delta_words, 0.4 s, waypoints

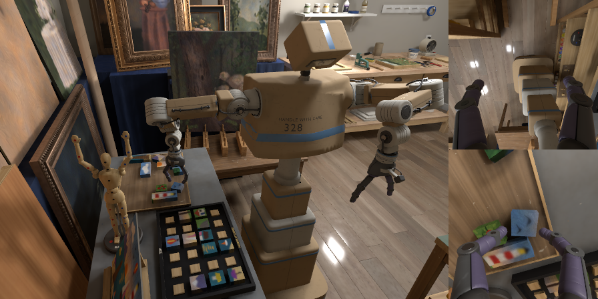R -219 841 1135, -1 100 0, 98 1 -20, 52, tips 0 -35 146, 0 34 147. L 521 625 772, 0 100 0, -97 0 -25, 126, tips 0 75 146, 0 -74 147. Base. Camera 1648, 1 50 86, 100 -2 0

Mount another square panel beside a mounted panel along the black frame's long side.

R right 2 down 35 tipaway 0 open 5t500498500i500503500 L right 0 B500500500
